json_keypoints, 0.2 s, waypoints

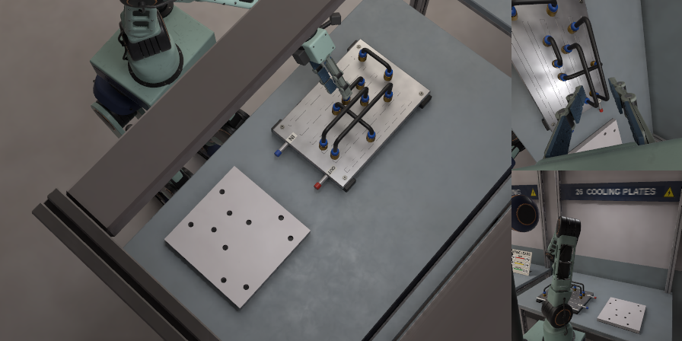R 481 195 190, 57 -4 -82, 82 -6 57, 48. Base. Camera 931 -532 1982, -25 23 -94, 78 62 -6
{"arm": {"points": [412.0, 199.8, 288.7, 452.9, 197.4, 171.0, 508.2, 193.3, 209.7]}, "base": [0.0, 0.0, 0.000]}

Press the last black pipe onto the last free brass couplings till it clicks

{"arm": {"points": [407.7, 201.3, 314.1, 445.3, 198.7, 194.1, 506.9, 193.7, 237.2]}, "base": [0.2, 0.1, 0.000]}
